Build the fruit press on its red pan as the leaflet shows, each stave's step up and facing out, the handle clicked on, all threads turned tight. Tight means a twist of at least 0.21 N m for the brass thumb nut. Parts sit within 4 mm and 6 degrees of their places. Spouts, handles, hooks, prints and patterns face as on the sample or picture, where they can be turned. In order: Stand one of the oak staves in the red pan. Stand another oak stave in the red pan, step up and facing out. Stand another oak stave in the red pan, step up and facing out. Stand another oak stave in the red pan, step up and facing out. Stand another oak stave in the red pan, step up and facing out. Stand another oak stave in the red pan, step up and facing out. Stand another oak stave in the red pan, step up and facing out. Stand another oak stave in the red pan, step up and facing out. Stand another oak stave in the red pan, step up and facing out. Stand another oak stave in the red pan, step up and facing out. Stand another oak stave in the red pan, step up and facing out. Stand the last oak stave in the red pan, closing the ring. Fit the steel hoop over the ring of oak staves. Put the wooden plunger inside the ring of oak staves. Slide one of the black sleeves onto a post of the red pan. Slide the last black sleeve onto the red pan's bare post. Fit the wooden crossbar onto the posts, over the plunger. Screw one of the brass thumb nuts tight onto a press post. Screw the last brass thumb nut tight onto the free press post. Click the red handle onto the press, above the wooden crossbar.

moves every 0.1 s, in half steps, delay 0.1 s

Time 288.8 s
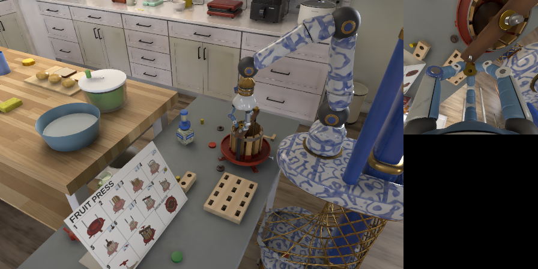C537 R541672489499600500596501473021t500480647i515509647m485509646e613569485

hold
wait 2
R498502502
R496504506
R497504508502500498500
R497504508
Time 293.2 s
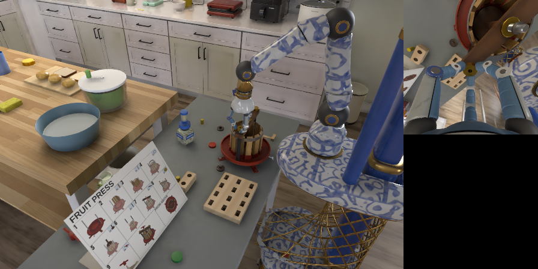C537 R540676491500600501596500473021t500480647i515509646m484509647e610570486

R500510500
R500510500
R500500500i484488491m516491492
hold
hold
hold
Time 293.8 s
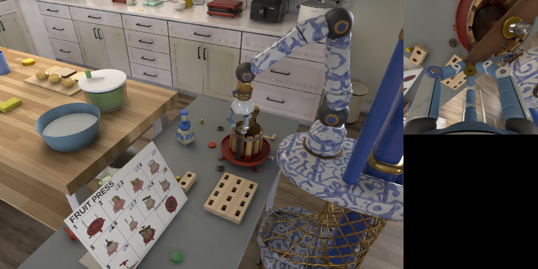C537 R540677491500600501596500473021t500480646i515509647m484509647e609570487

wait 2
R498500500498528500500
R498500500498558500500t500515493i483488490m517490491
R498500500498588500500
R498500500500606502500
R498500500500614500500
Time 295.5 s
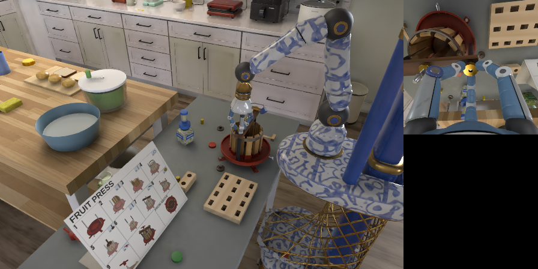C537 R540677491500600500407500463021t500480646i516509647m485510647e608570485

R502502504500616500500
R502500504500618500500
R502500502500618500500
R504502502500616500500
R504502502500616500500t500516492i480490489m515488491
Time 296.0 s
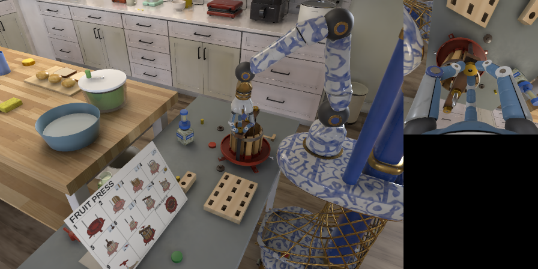C537 R540677492500600500423500564021t500480647i517508647m486509647e609570485

R504500502500616500500
R504500502500618500500
R504502502498618500500
R504502500498616500500
R502500500500616498500
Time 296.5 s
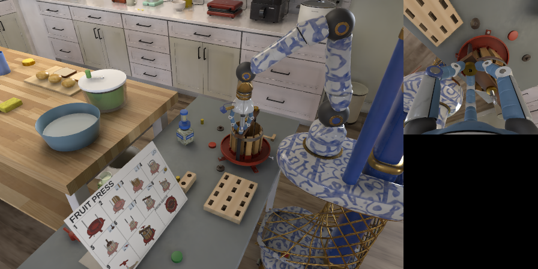C537 R540678492500600500518500598021t500480647i516508647m485508647e609570484

R502500500500618498500
R502502498500618500500
R502502498500610500500t500513495i486492493m512492494
R502500500500582500500t500504498i495497498m504497498
R500500500500552500500t500499500i501500500m499500500
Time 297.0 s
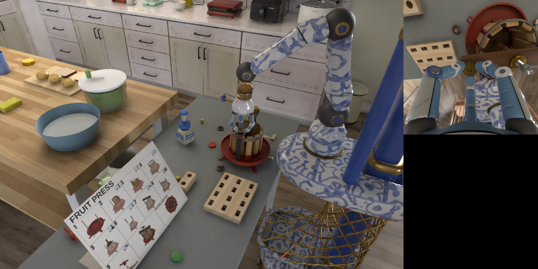C537 R541678491500600500594500534021t500480647i515509647m485508647e609570484

R500498500500536500500t500499500i501501500m499501500
R500498500500530500500t500499500i501501500m499501500e497500488
R500500500500522500500t500498500i502502500m499501500
R500500498500510500500t500495499i506504499m495503499
Rt500494499i507504499m493504499
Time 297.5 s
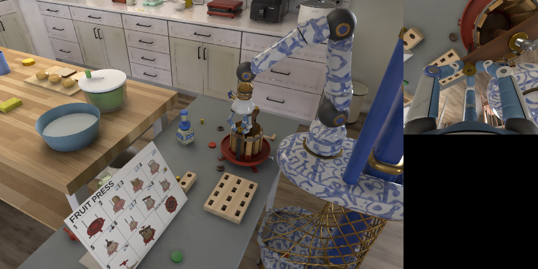C537 R541677491500600500600500499027t500476647i517510647m482510647e609570482

Rt500496500i505503500m495503500
Rt500500501m497502500
R498498500500482500500t500501500
R496496500500456500500
R498496500500426500500
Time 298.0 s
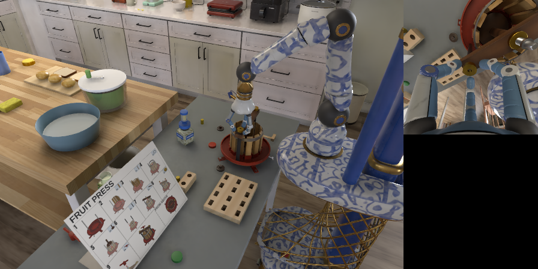C537 R541677491500600500600500502039t500472647i523513647m476513647e609570482

R500498502500400500500
R500500502500388500500
R500500500500384500500
R500500500500384500500
R500498502500382500500
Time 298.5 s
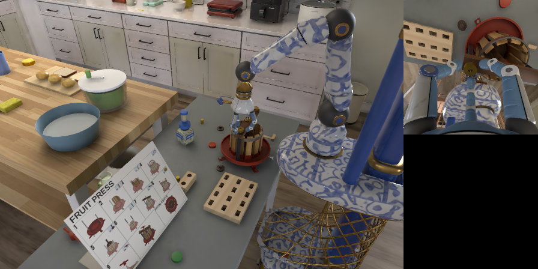C537 R540677491500600500562500578039t500472646i524513647m476514647e609570482

R500498502500382500500
R500500502500384502500
R500500500500384502500
R500500500500384500500
R498500500500384500500
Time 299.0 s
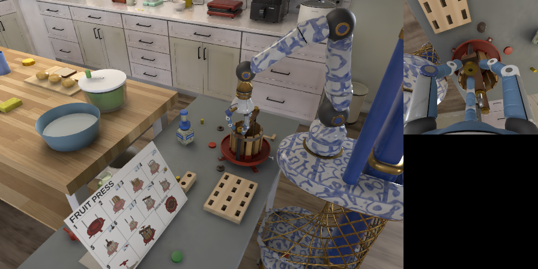C537 R540677492500600500462500592039t500472646i524513647m476514647e609570483

R498500502500384500500
R500500500500382500500
R500500500500384500500
R498500500500384500500
R498498500500384500500
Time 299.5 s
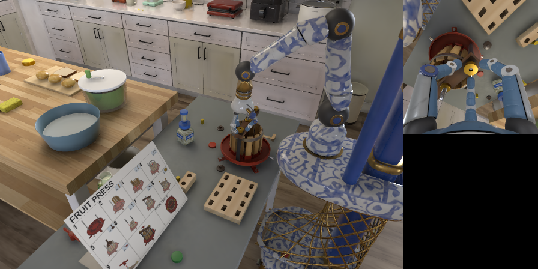C537 R540677492500600500401500512039t500472646i524513647m476514647e609570484

R500498498500382500500
R500500500502384500500
R500500500500384500500
R500500500500384500500
R500500498500382502500
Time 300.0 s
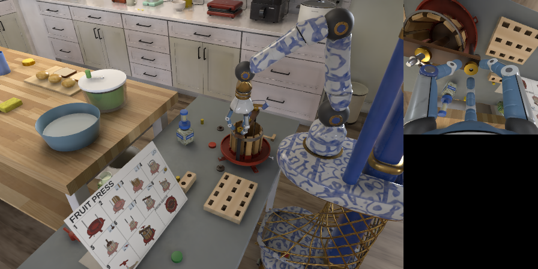C537 R540677492500600500441500419039t500472646i524513647m476514647e608570485

R500500498500384502500
R500500498500384500500
R500500500502384500500i499500500m501500500
R502500500502382500500t500505500i495497500m505497500
R502502500500384500500
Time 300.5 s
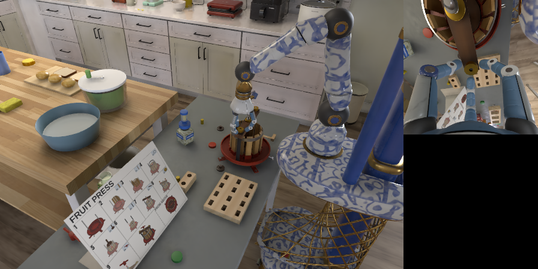C537 R540677491500600500543500409039t500472646i523513647m476514647e609570485

R502504500500396500500i495497500m505497500
R500502500500414500500t500505500i495497500m505497500
R500500500500444500500i495497500m505497500
R500500500500474500500t500505500i500500499m505497500
Rt500501499i497498498m502499499
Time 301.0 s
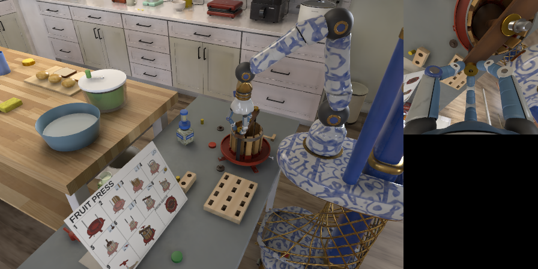C537 R540677491500600500596500471025t500479647i518511648m483510647e608570486

Rt500506497i490493495m509495495
Rt500510495i485491492m514493492
R500500500500518500500i486492493
R500500500500546500500
R500498500500576500500m512493494
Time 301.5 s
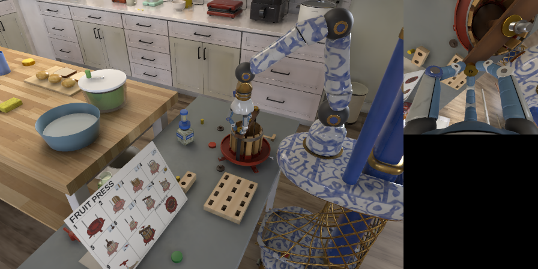C537 R540678491500600500594500465022t500481646i517509646m484509646e608570486

R498498500500600500500i486494494
R498498500500612500500i485494493m513492493e499500490
R498498500500616500500t500511495i483493492m514491492
R498498500500616500500t500512495i481492491m516490491
R498498502500618500500t500513494i480492490m516489490
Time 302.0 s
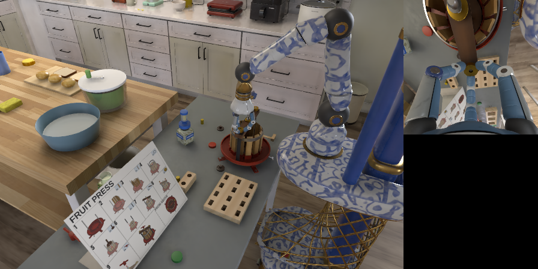C537 R540678491501600500527500404022t500481646i518509646m485509646e608570484

R498498502500618500500
R498500502500616500500
R498498502500616500500
R498498502500616500500
R500498502500618500500
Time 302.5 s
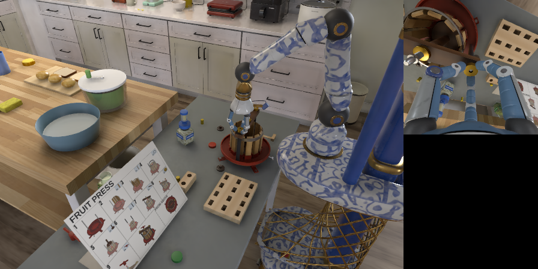C537 R540678491501600500429501429021t500481646i517509647m485509646e608570484

R500498502500618500500
R500498502500616500500
R500498502500616500500i480493490
R500498502500616500500
R500498502500618500500
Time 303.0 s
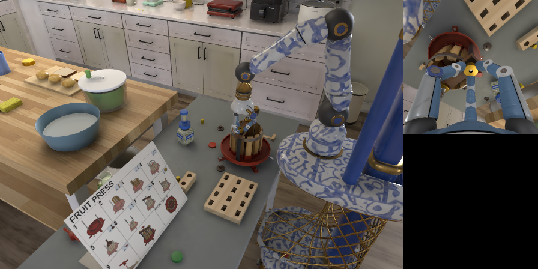C537 R540678491500600500404500528021t500481646i517509646m485509646e608570483

R500498502500618500500
R500498502500616500500
R502498502500616500500
R502498502500616500500
R502498502500616500500i480494490
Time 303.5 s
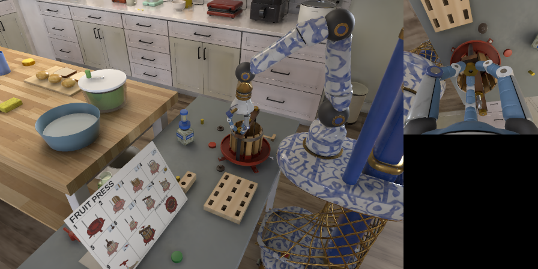C537 R540678491500600500477500597021t500481646i517509646m484509646e608570483

R502498500500618500500
R500498500500618498500
R500498500500616498500
R502500500500616500500
R502498500500616500500i482493491
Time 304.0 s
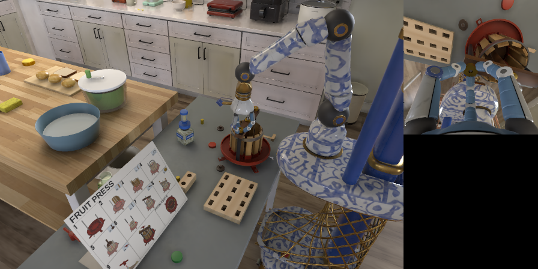C537 R540678491500600500574500567021t500481646i516510646m483508646e608570482

R500498500500606500500t500506497i491497496m508495496
R500496500500588500500t500500499i500500501m500501500
R500494500500556500500t500499500i501500500m499500500
R500496500500524500500t500498500i501501500m499500500
Rt500498500i501502499m499500499
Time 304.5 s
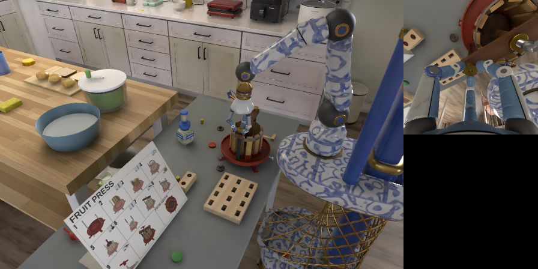C537 R540677491500600500600500499025t500480646i518510647m482510647e608570482

Rt500497500i502502499m498501499
Rt500495500i506504499m494503499
R500500500500490500500i505503500m495503501
R502498500500464500500
R502496500500434500500i501500500
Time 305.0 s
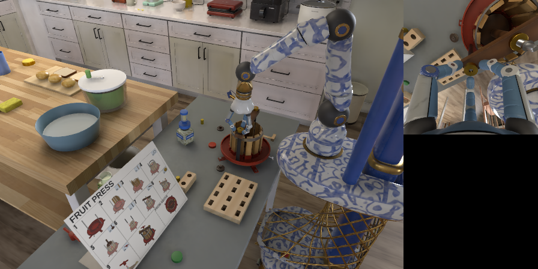C537 R540677491500600500600500504037t500474646i523514646m477513646e609570482

R500498500500406500500t500499501m500501500
R500500500500390500500
R500500500500384500500
R502498502500384500500
R500498502500384500500
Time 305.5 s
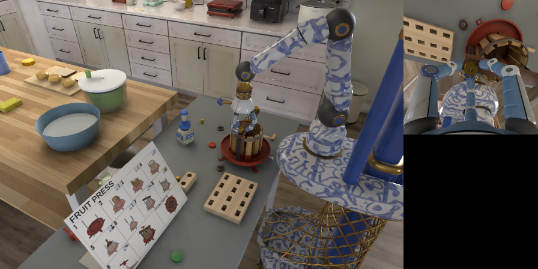C537 R540677491500600500558500581038t500473647i523513646m477514647e609570482

R500500502500384500500
R500500500500384500500
R500500500500384502500
R500500502500384502500
R500500502500384500500
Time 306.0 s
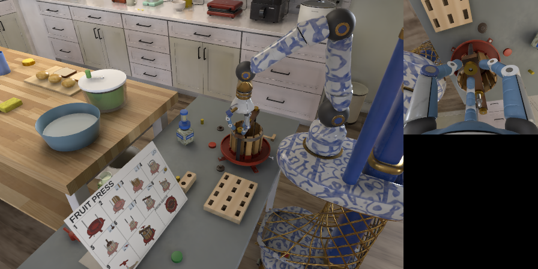C537 R540677491500600500458500591038t500473647i523513646m477514647e609570483

R498500500500382500500
R498500500500382500500
R498498500500384500500
R500498500500384500500
R500500500500384500500
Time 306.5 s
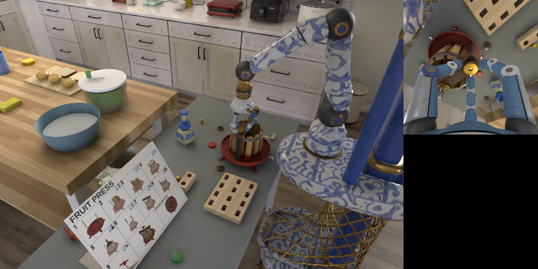C537 R540677492500600500400500507038t500473647i523513646m477514647e609570484

R500500500500384500500
R498500498500384500500
R498500498500384502500
R500500498500382502500
R502498500502382500500
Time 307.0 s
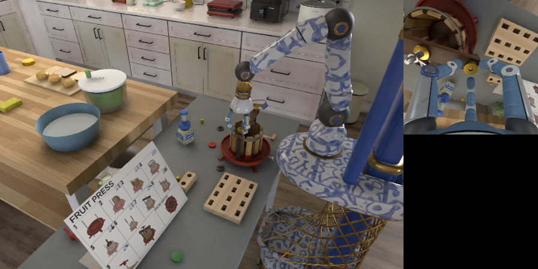C537 R540677491500600500445500416038t500473647i523513646m477514647e608570484

R500498500502384500500
R500500500500384500500
R500502500500384500500
R502502500500384500500t500505500i497498501m504497500
R502502498500384500500t500506500i496498501m505497500
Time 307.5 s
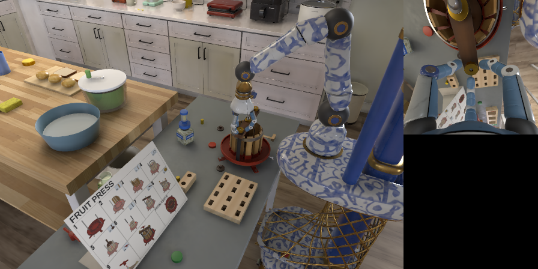C537 R540677491500600500546500411038t500473647i523513646m477514647e609570485

R502502500500390500500t500506500i496498500
R500502500500408502500t500506500i494497500m505497500
R500502500500434502500t500506500i494497500m505497500
R500500500500466500500t500506500m505497500
Rt500503498i496497498m504498498
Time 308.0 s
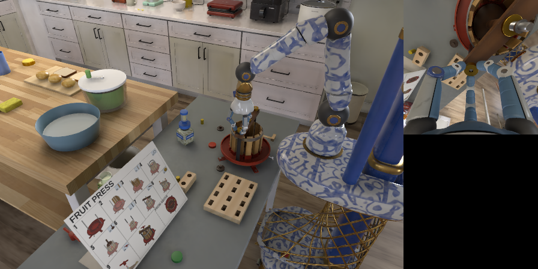C537 R540677491500600500596500472024t500481648i518511648m482509648e609570486

Rt500508495i490493494m511495494
Rt500513493i484489490m518491490
R500500500500510500500t500515493i483488489m519491489
R500498500500536500500
R500498500500566500500e499500490
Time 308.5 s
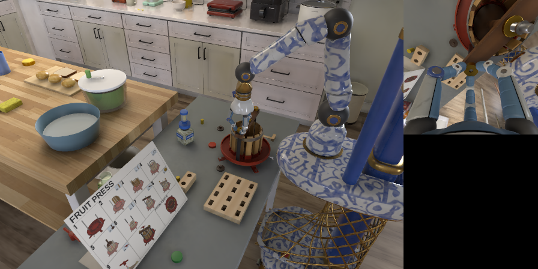C537 R540678491500600500595500468021t500482646i517510647m484508646e608570486

R500498502500594500500i482490490m517491491
R500498502500610500500
R500498502500616500500
R500498500500616500500
R500498500500616500500
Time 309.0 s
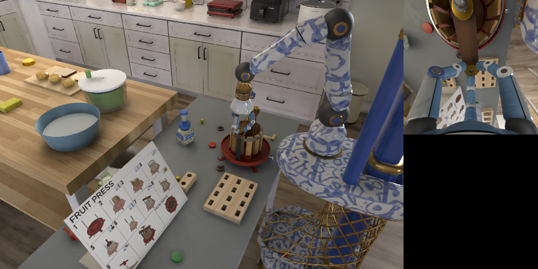C537 R540678491500600500533500406021t500482646i517510647m484509646e608570484

R500498500500616500500
R500498500500618500500
R500498500498618500500
R500500500498616500500
R500498500500616500500
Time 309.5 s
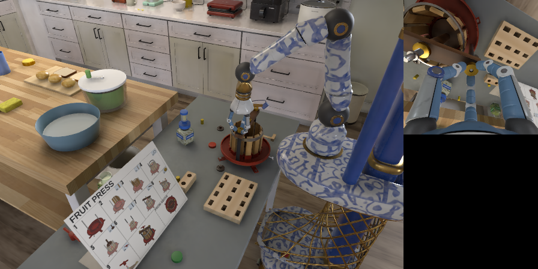C537 R540678492500600500433500425021t500482646i518509647m485509646e608570484

R500498500500616500500
R500498500500616500500
R500498500500618500500
R500500500500618500500
R500498500498616500500i480491489m516491491
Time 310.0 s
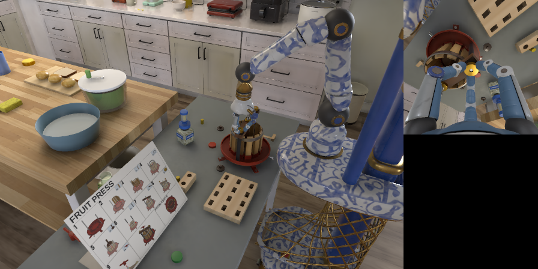C537 R540678492500600501402500522021t500482647i518509647m485509646e608570483

R498498500498616500500
R498500500500616500500
R498498500500616500500
R500498500500618500500
R500498500500618500500
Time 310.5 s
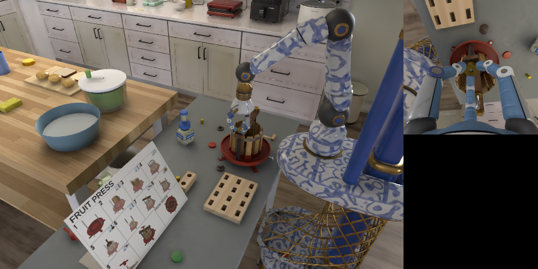C537 R540678491500600500471500596021t500482647i517509646m484508646e608570483

R498498500500616500500
R498500502500616500500
R500498502500618500500
R500498502500618500500
R500500502500616498500
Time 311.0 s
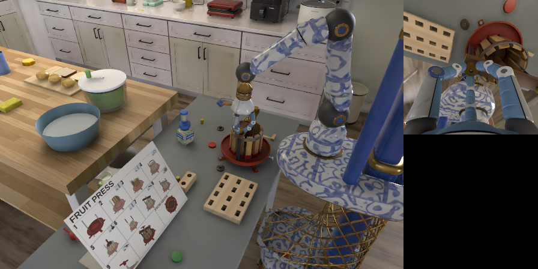C537 R540678491500600500570500571021t500482647i517510646m484508646e608570482

R500498500500610498500t500509496i489494494m511495495
R500496502500592498500t500501499i498499499m502499499
R500496502500566500500t500499500i501500500m499500500
R500496502502534500500t500499500i501501500m499500500
Rt500498500i501501500m499500500
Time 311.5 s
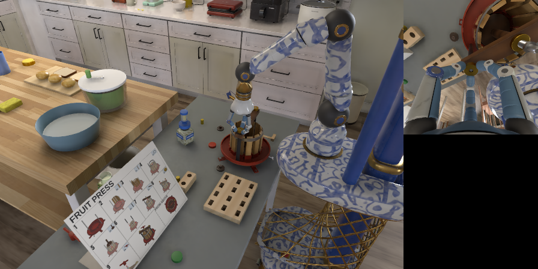C537 R540678491500600500600500499025t500480647i518510647m482510647e608570482

Rt500498500i502502500m498501500
Rt500493499i505503499m494504499
R500500500500496500500t500494500i504503500
R500498500500474500500i503502500m496503500
R502498500500446500500
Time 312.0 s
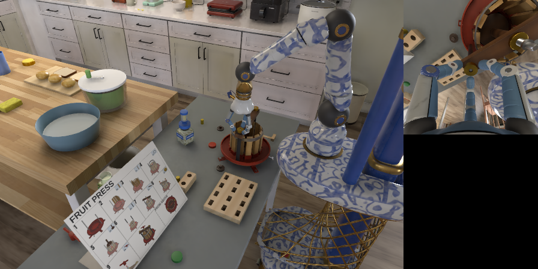C537 R540677491500600500600500501037t500473647i522513646m477513646e608570482

R502498502500418500500
R500498502500396500500
R500498500500386500500
R500500500500384500500
R502500500500384500500
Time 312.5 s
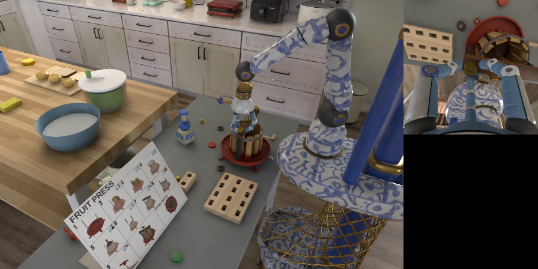C537 R540677491500600501565499576038t500473647i523514646m476514647e609570482

R500500502500384500500
R500500502500382500500
R500500502500382500500
R500500500500384500500
R500500500500384500500
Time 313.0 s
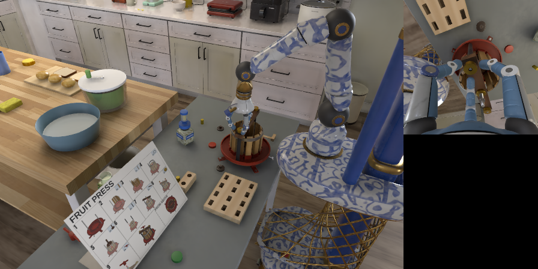C537 R540677492500600501466500594038t500473647i523514646m476514647e609570483

R498500500500384500500
R498498502500384500500
R498498500500384500500
R500500500500382500500
R500500500500382500500
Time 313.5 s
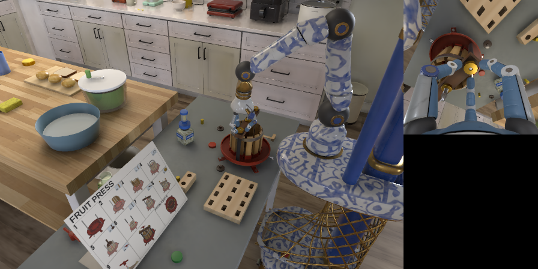C537 R540677492500600500401500516038t500473647i523514646m476514647e609570484

R498500500500384500500
R498500500500384500500
R500500498500384500500
R500498498500384500500
R500498498500384500500
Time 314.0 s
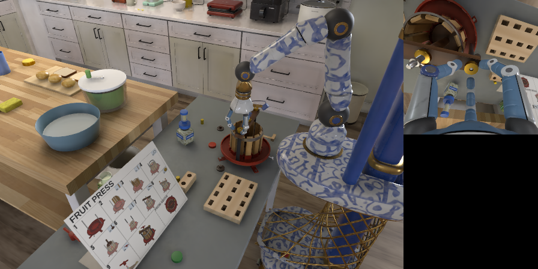C537 R540677492500600500438500421038t500473647i523514646m476514647e608570484

R500500500500384500500
R500500500500382500500
R502500500500382502500
R502500498500384502500t500503500i498499500m502499500e502500494
R502502500502384500500t500506500i496498500m505498500
